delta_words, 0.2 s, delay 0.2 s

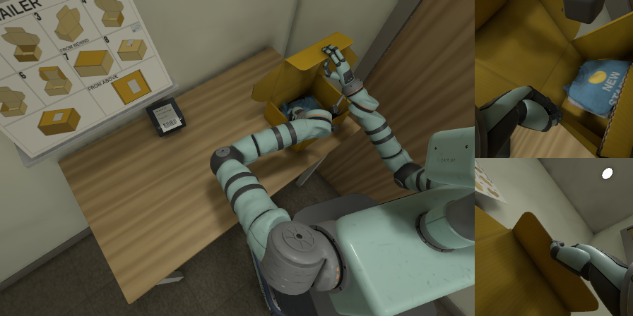R 304 588 638, -57 16 81, -23 -97 3, 0, tips 40 72 62, 17 76 104, 3 73 106. L 232 766 498, -4 100 7, 24 8 -97, 0, tips 12 -41 102, 18 -44 105, 3 -41 105. Base. Camera 897, 3 91 42, 100 -3 0

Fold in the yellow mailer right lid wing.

R down 12 tipnear 5 tipright 3t501500500i500499500m501494500 L left 1 down 4 away 1 tipaway 0 open 1t501496498i500507497m500501499 B500500500
